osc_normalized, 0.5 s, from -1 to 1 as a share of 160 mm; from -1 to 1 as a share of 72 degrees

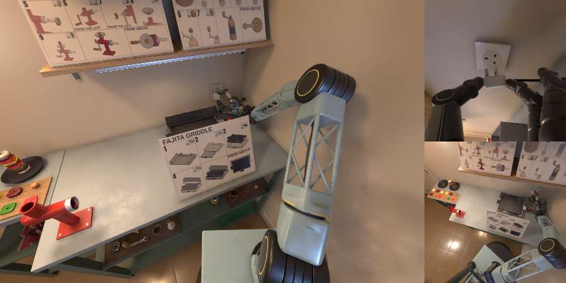R 962 127 155, 72 69 2, 6 -3 -100, 44, tips 0 -36 175, 30 96 176, 0 32 178, -30 95 176. Base. Camera 22 201 703, 69 -2 -72, -3 -100 0

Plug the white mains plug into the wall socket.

[0.001, 0.000, -0.002, 0.000, 0.000, 0.000, 0.63, 0.000, 0.000, 0.000, 0.000, 0.000, 0.000, 0.000, 0.000, 0.000, 0.000, 0.000, 0.000, 0.000, 0.000, 0.000]
